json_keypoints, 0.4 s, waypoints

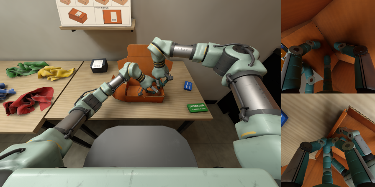R 530 -133 92, 0 -24 -97, 4 97 -24, 0, tips 0 -10 148, 5 -1 144, -6 -1 144. L 529 -110 31, -3 -69 -72, 2 72 -69, 36, tips 0 24 146, 24 -15 147, -21 -15 146. Base. Head 0 50. Camera 99 3 518, 64 0 -77, 0 -100 0
{"right": {"points": [530.2, -104.1, 208.3, 530.1, -143.0, 94.4, 530.8, -123.6, 89.5], "thumb": [0.0, -10.0, 148.3], "index": [5.0, -0.6, 143.9], "middle": [-5.8, -1.0, 143.9]}, "left": {"points": [532.8, -26.8, 117.3, 530.1, -89.7, 11.4, 528.7, -130.1, 50.3], "thumb": [0.0, 23.8, 146.0], "index": [24.2, -14.7, 147.0], "middle": [-21.3, -15.1, 146.3]}, "base": [0.0, 0.0, 0.000], "head": [-0.001, 0.873]}

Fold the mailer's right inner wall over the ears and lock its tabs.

{"right": {"points": [530.6, -109.7, 196.7, 529.1, -148.4, 82.7, 529.8, -129.0, 77.9], "thumb": [0.0, 4.5, 141.7], "index": [-6.2, -4.1, 139.5], "middle": [5.2, -3.4, 139.5]}, "left": {"points": [532.1, -29.0, 108.0, 530.6, -91.1, 0.8, 528.7, -134.7, 43.6], "thumb": [0.0, 28.2, 146.7], "index": [24.3, -13.8, 146.9], "middle": [-24.3, -16.1, 147.3]}}
